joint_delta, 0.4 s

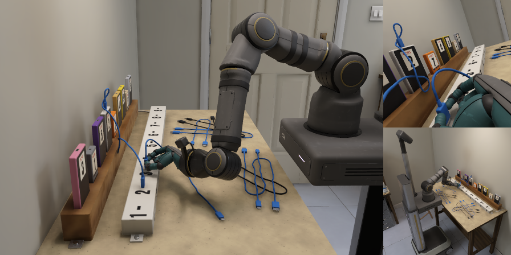R joints -8 64 28 100 63 -88 45, 561 99 869, 93 -4 -37, -2 -100 6, 5, tips 18 27 90, 16 51 92, 5 38 53. Torso joints 563. Base. Camera 484 907 1243, -4 -94 -33, -100 4 1

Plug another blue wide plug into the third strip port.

R497516495489497505502495t501522486i505479485m500500500 B500500500
